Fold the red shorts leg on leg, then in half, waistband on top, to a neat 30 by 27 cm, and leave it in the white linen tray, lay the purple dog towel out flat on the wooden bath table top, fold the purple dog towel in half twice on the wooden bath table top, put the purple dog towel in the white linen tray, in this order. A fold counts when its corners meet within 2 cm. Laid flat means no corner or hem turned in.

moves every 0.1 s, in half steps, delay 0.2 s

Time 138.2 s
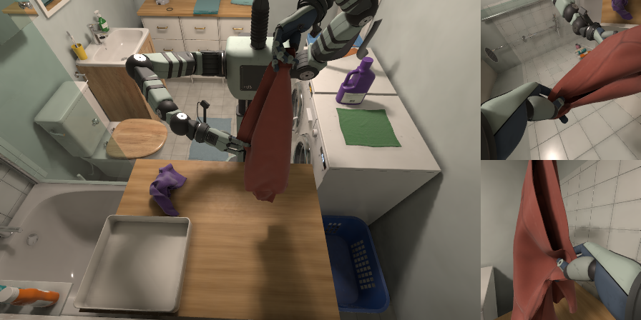C555 R502641367581555522547463420000t519557595i518570608m504532602r489556602e411616435 L528570363506550414600500507000t520441593i516430608m505472599r490444603e595574447

hold
hold
hold
hold
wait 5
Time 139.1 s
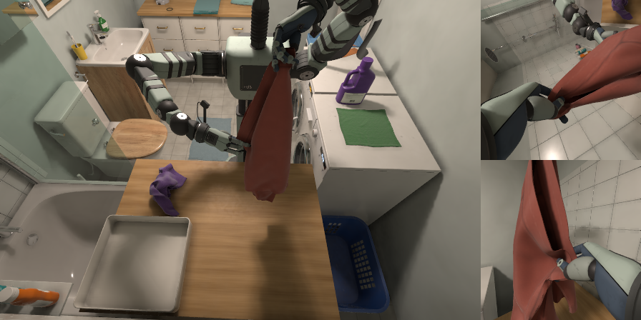C555 R502641367581555522547463420000t519557595i518570608m504532602r489556602e411616435 L528570363506550414600500507000t520441593i516430608m505472599r490444603e595574447

hold
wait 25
R500496504498500502500 L504498506500498502500
R498494506498502504500 L506498508502496504500
R494492510498506506500 L510498510504494508500
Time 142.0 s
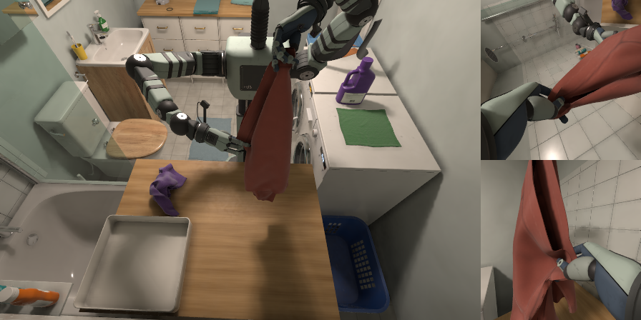C555 R502641367581555522547463420000t519557595i518570608m504532602r489556602e411616435 L528570363506550414600500507000t520441593i516430608m505472599r490444603e595574447

R492490510498508508500 L515498511504490510500
R490486510498508510500 L517500515507488512500
R491484512497508512500 L517502515507488512500
R489482513497510512500 L519502513507486512500
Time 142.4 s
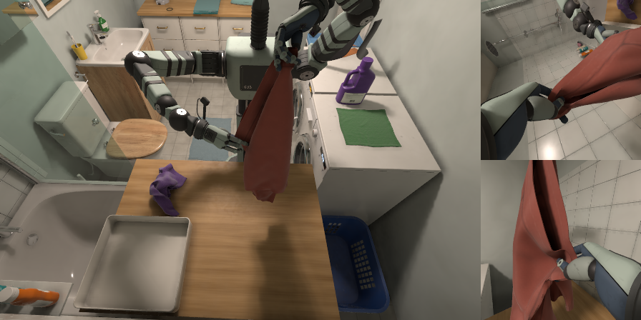C555 R500639368579559517545464419000t519557594i518570608m504532602r489556602e410613439 L530571364508553416599506513000t520441593i516430608m505472599r490444603e597574448

R489482513497510512500 L519502513509486514500
R486484511497510512500 L517502513509488514500
R488484511497510512500 L516504511507488512500
R488482511496510510500 L516504511507486512500e512506495
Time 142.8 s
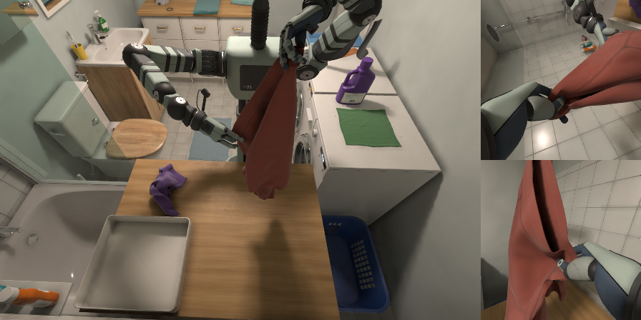C555 R497636370574567510542466416000t519557594i518570608m504532602r489556602e408609444 L534572366511559420596514523000t520441594i516430608m505472599r490444603e600574450

R489480513496510510500e495490516 L519504513507486514500e512506495
R488480511499510512500 L518506511507486514500
R488480511499510512500 L518506511507486514500
R487478513497510512500 L518506511509486514500
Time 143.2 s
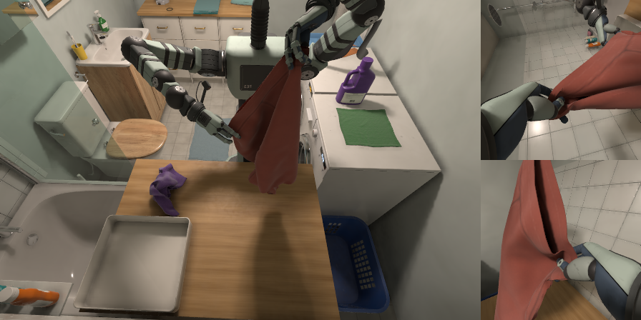C555 R494632372569572503538467414000t519557594i518570608m504532602r489556602e407606448 L537573368513564425592522534000t520441594i516430608m505472599r490444603e602575450

R487478513497510512500 L518506511509486512500e510506496
R486478511497510512500 L517508513507488512500e511510487
R488478511497510512500 L516510511507488514500
R490476510497510512500 L518510509507486514500
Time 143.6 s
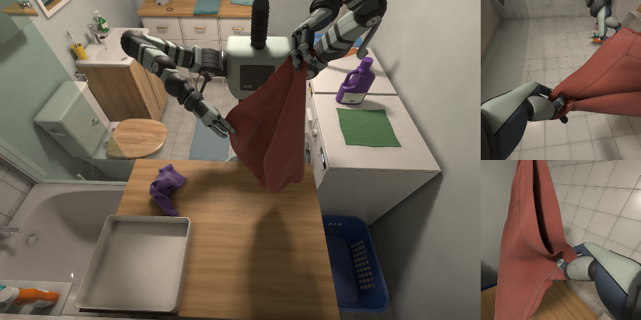C555 R491628373563577497535468412000t519557594i518570608m504532602r489556602e407603452 L541575370514569429586527544000t520441594i516431608m505471599r490444603e604576450

R490476510496510510500 L518512509507486512500
R489476513496510510500 L516510511509486512500
R489476513497510512500 L515510511509486514500
R490474510497508512500 L513510511507486514500
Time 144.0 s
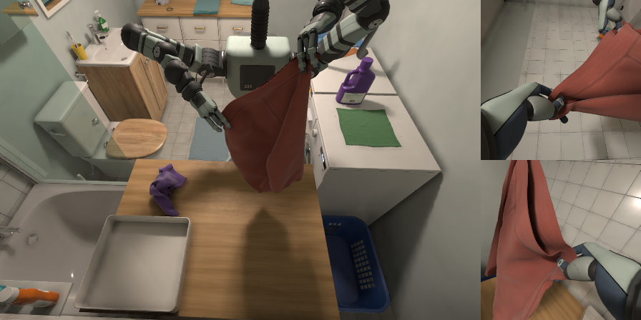C555 R488623375555583490530469410000t519557594i518570608m504532602r489556602e408598457 L544579372514575435577533555000t520441594i516431608m505471599r490444603e607578450

R492474510497510512500e508486506 L513512511507486512500
R492474510497510512500e508488504 L512512509507488512500
R492474510498510510500e510486504 L512512509507488514500
R492472510496510510500e512484505 L513512511507486514500
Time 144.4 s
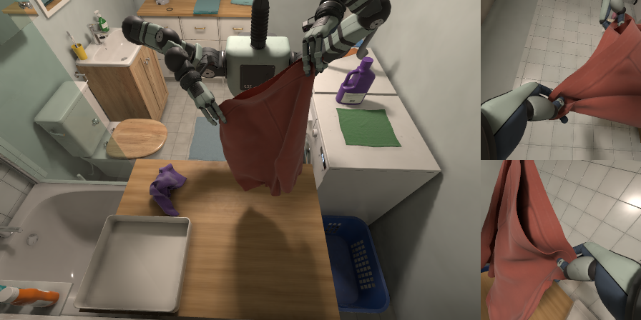C555 R485618377546587484526469409000t519557594i518570608m504532602r489556602e410594459 L547582374513580441567537564000t520441594i516431608m505471599r490444603e609578451

R492472510497510512500e514482505 L513512511507486514500
R492472510497510512500e516480503 L511512512507486512500
R494472510497510512500e516482501 L511512512507488512500
R496474510497510512500e516480501 L509514512509488514500
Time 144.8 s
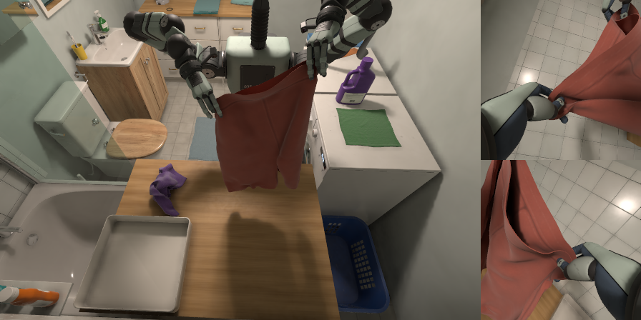C555 R483613378538590479522469407000t519557594i518570608m504532602r489556602e413591461 L549585376510584447556539573000t520441594i516431608m505471599r490444603e610579451

R496474510497510512500e518480501 L506514510509486514500
R496474510496510510500e518480501 L506512510507486512500
R499474512496510510500e520480501 L504510510507486512500
R499474512497510512500e522480501 L504508510507486514500
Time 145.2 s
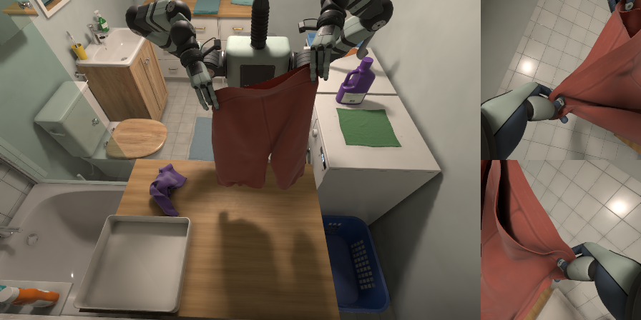C555 R482608379529592475518469407000t519557594i518570608m504531602r489556602e415588461 L551588377507587452546540579000t520441594i516431608m505471599r490444603e611579451

R498476510497510512500e524480499 L505510512507488514500e499496512
R500474510496510510500e524480499 L504510510507488512500
R500476510496510510500e524480501 L504510510509486512500
R500476510497510512500e528478503 L502510510509486514500
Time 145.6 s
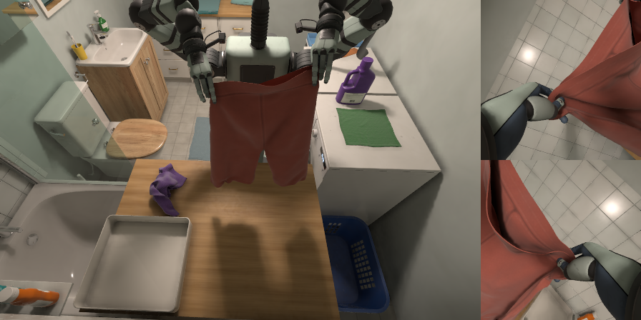C555 R481602381518594470513468406000t519557594i518570608m504531601r489556602e421582462 L552591379503591458532539586000t520441594i516431608m505471599r490444603e610578453

R498478510497510512500 L502510510507488514500e498498506
R500480510498510510500 L502510510507488512500e499494512
R500482508498508508500 L502506510504490510500e496494510
R500484508498506506500 L500502508502492506500e496496504
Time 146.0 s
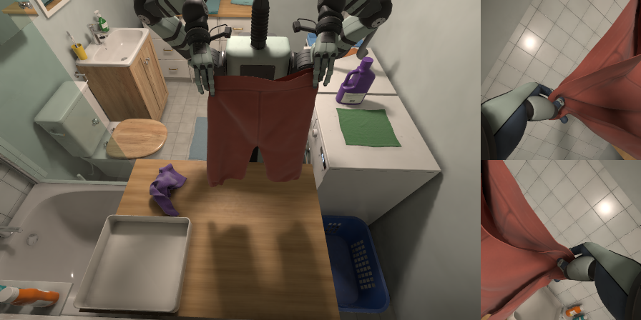C555 R481598382508594467509467406000t519557594i518570608m504531601r489556602e427578463 L552594381498593463519536591000t520442594i516431608m505471599r490444603e610578455

R500490506498504504500 L500502506502494504500e498498500
R500494502498502502500
L500500502
hold
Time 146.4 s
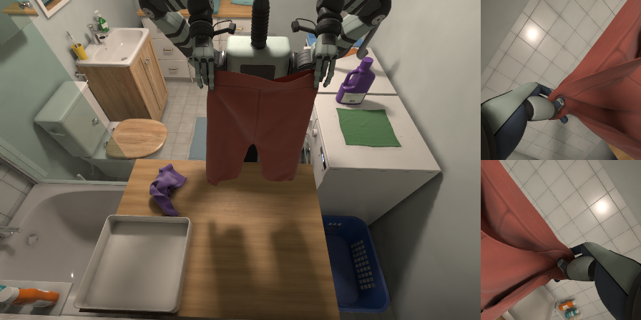C555 R481595383503594466506466406000t519557594i518570608m504531601r489556602e430576464 L552595382496594465513535593000t520442594i516431608m505471599r490444603e610577455

hold
R500498506
L500498504500500502500
hold
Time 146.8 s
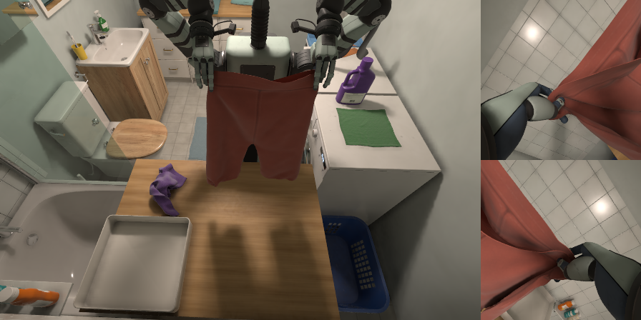C555 R481595383503594466506466406000t519557594i518570608m504531601r489556602e430576464 L552595382496594465513535593000t520442594i516431608m505471599r490444603e610577455

L500498504500500500500
hold
hold
hold
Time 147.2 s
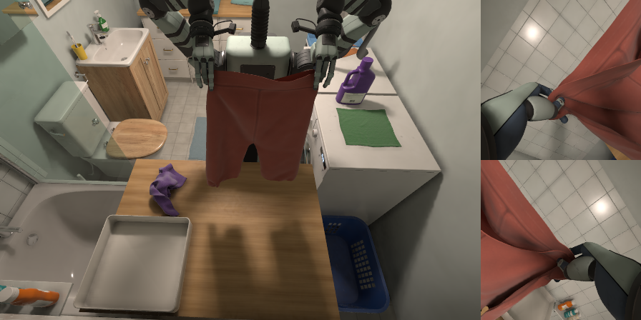C555 R481595383503594466506466406000t519557594i518570608m504531601r489556602e430576464 L552595382495594466512535593000t520442594i516431608m505471599r490444603e610577455

hold
hold
hold
hold
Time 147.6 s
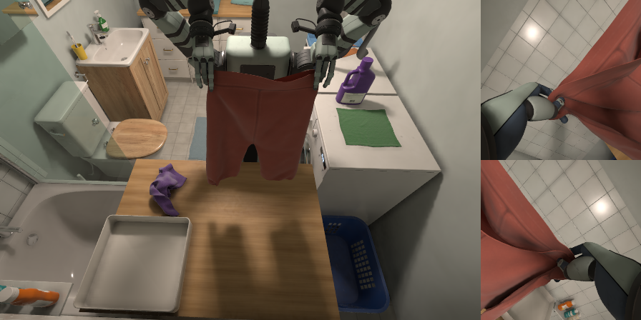C555 R481595383503594466506466406000t519557594i518570608m504531601r489556602e430576464 L552595382495594466512535593000t520442594i516431608m505471599r490444603e610577455

hold
hold
hold
hold
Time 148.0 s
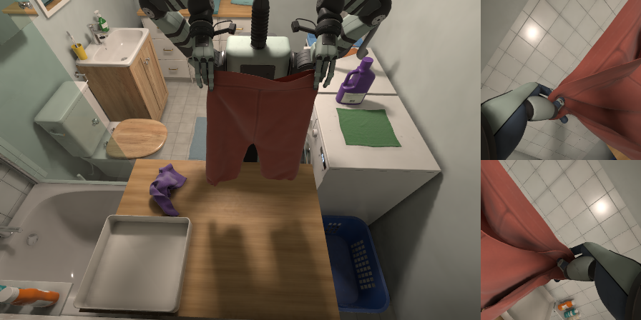C555 R481595383503594466506466406000t519557594i518570608m504531601r489556602e430576464 L552595382495594466512535593000t520442594i516431608m505471599r490444603e610577455

hold
hold
hold
hold
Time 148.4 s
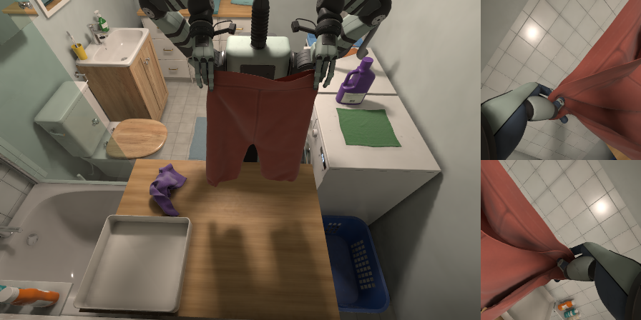C555 R481595383503594466506466406000t519557594i518570608m504531601r489556602e430576464 L552595382495594466512535593000t520442594i516431608m505471599r490444603e610577455

hold
hold
hold
hold
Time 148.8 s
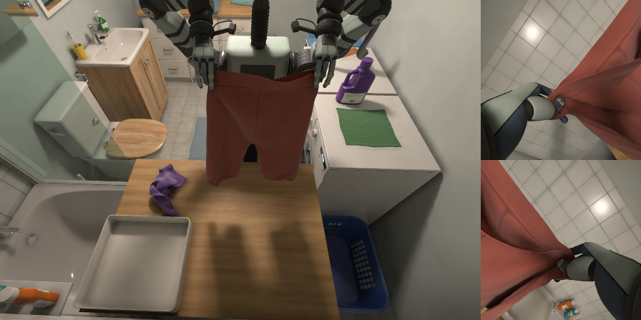C555 R481595383503594466506466406000t519557594i518570608m504531601r489556602e430576464 L552595382495594466512535593000t520442594i516431608m505471599r490444603e610577455

hold
hold
hold
hold
hold
